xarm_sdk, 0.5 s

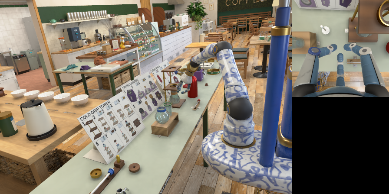R 498 -434 975, 48 0 -88, -45 -86 -24, 22, tips 0 -19 146, 16 9 146, -17 10 146. Base. Camera 5 980 1535, 46 -81 -36, -89 -45 -12
arm.set_servo_cartesian([498.2, -433.8, 975.0, -164.4, -24.4, -34.1])
arm.set_gripper_position(131)
arm.move_thumb(0.0, -18.6, 146.0)
arm.move_index(16.5, 9.1, 145.9)
arm.move_middle(-16.9, 9.8, 145.8)
base.move(0.0, 0.0, 0.0)

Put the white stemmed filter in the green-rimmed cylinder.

arm.set_servo_cartesian([575.6, -355.5, 959.7, -176.1, -6.0, -30.9])
arm.set_gripper_position(140)
arm.move_thumb(0.0, -19.6, 147.0)
arm.move_index(17.5, 10.1, 146.9)
arm.move_middle(-16.9, 9.8, 146.8)
